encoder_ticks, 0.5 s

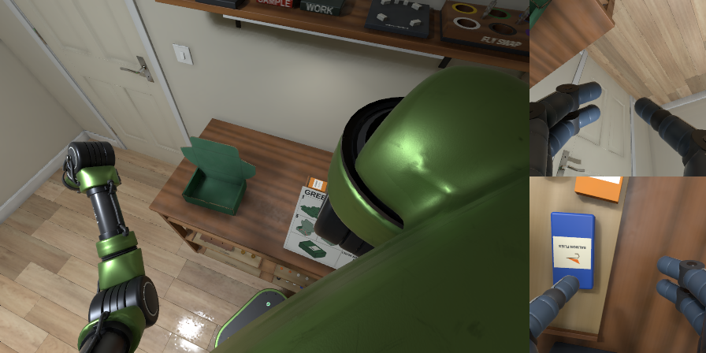R joints 72 41 29 -8 -109 -31, 256 -702 892, 18 12 -98, 71 -71 4, 70, tips 0 -44 145, 12 43 147, -12 43 147. L joints -20 31 85 -42 -95 -87, 706 81 1130, 39 -10 -92, 24 97 0, 30, tips 0 24 145, 12 -23 146, -12 -23 146. Torso joints 780. Base. Head -41 57. Camera 86 -50 1772, 40 -35 -84, -66 -75 0
2864,2517,2381,1959,810,1692,70,0,-44,145,12,43,147,-12,43,147,1825,2402,3011,1568,967,1057,30,0,24,145,12,-23,146,-12,-23,146,780,0,0,2048,1578,2700

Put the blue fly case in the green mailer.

2874,2533,2342,1965,817,1818,70,0,-44,145,12,43,147,-12,43,147,1825,2403,3011,1568,967,1057,30,0,25,145,12,-22,146,-12,-23,146,780,0,0,2048,1578,2700
